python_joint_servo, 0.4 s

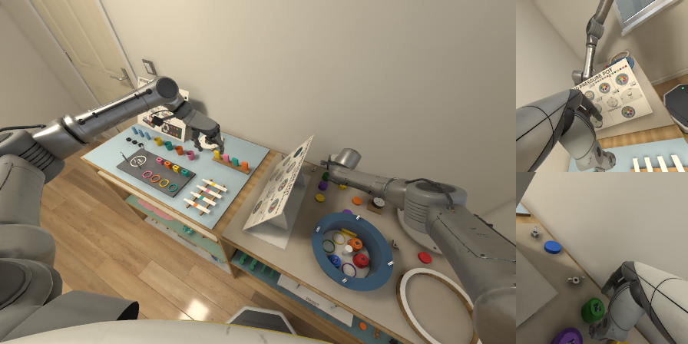R joints 57 30 -86 48 41 -31 68, 814 -254 889, 0 1 -100, 100 -8 0, 37, tips 13 14 134, 16 88 135, 7 47 80, -11 44 71. L joints 51 62 -44 100 106 -72 -48, 619 256 1154, 0 0 -100, -1 100 0, 42, tips 12 -11 134, 16 -91 135, 6 -47 80, -11 -43 71. Torso joints 934. Base. Camera 134 12 1629, 65 9 -76, 14 -99 0
right.servo_j([0.987, 0.524, -1.507, 0.845, 0.711, -0.548, 1.195])
right.gripper.move(0.037)
right.move_thumb(0.013, 0.014, 0.134)
right.move_index(0.016, 0.088, 0.135)
right.move_middle(0.007, 0.047, 0.080)
right.move_ring(-0.011, 0.044, 0.071)
left.servo_j([0.898, 1.084, -0.768, 1.751, 1.842, -1.256, -0.846])
left.gripper.move(0.042)
left.move_thumb(0.012, -0.011, 0.134)
left.move_index(0.016, -0.091, 0.135)
left.move_middle(0.006, -0.047, 0.080)
left.move_ring(-0.011, -0.043, 0.071)
torso.move(0.934)
base.move(0.000, 0.000, 0.000)

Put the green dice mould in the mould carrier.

right.servo_j([0.974, 0.460, -1.517, 0.725, 0.736, -0.499, 1.155])
right.gripper.move(0.025)
right.move_thumb(0.014, 0.018, 0.134)
right.move_index(0.016, 0.074, 0.136)
left.move_thumb(0.012, -0.012, 0.134)
